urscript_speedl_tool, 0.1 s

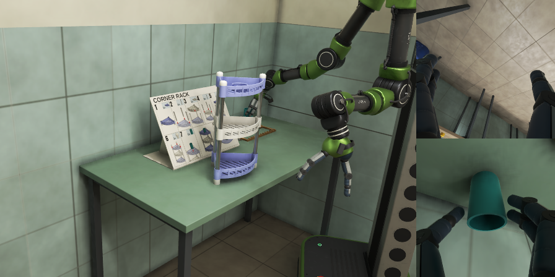R 257 595 2127, -42 91 3, -8 0 -100, 61, tips 0 -40 145, 12 39 147, -12 38 146. L 374 513 1079, -27 94 -19, 96 25 -14, 126, tips 0 75 145, 12 -74 147, -12 -74 147. Base. Camera 660, 2 34 94, 100 -5 0

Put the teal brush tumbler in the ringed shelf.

speedl(in_tool([0.000, 0.000, 0.000, 0.00, 0.00, 0.00]), a=5) # right
rq_move(149) # right
set_thumb([0.000, 0.020, 0.000]) # right
set_index([0.000, -0.019, 0.000]) # right
set_middle([0.000, -0.017, 0.000]) # right
speedl(in_tool([0.000, 0.000, 0.000, 0.00, 0.00, 0.00]), a=5) # left
rq_move(0) # left
set_thumb([0.000, 0.000, 0.000]) # left
set_index([0.000, 0.000, 0.000]) # left
set_middle([0.000, 0.000, 0.000]) # left
set_base([0.000, 0.000, 0.00])
